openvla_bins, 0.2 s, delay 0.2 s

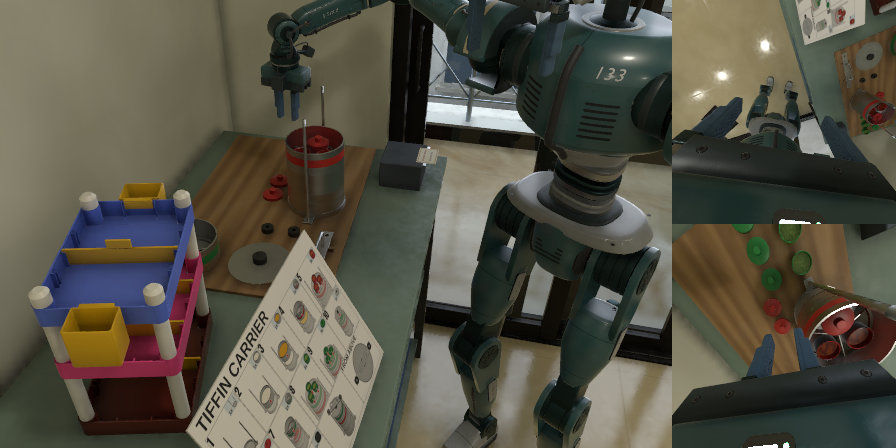R -118 -271 1539, 0 81 59, 91 24 -34, 29. L 238 -235 865, 1 80 60, -66 -44 61, 110. Base. Camera 916, -1 -80 -60

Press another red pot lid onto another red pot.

123 158 151 106 112 124 66 128 128 128 128 128 128 255 128 128 128
